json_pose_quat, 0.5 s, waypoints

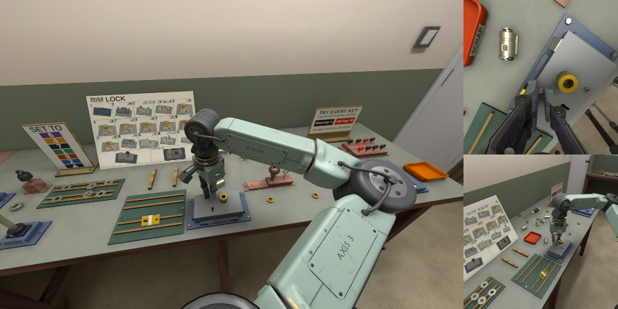R 597 -5 56, 0 0 -100, -85 -52 0, 7. Base. Camera 241 -14 491, 78 -13 -61, -16 -99 0
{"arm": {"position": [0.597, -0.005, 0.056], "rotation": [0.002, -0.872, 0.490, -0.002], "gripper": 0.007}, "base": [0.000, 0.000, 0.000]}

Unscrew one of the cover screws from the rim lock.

{"arm": {"position": [0.594, -0.011, 0.056], "rotation": [0.001, -0.996, -0.085, -0.001], "gripper": 0.005}}
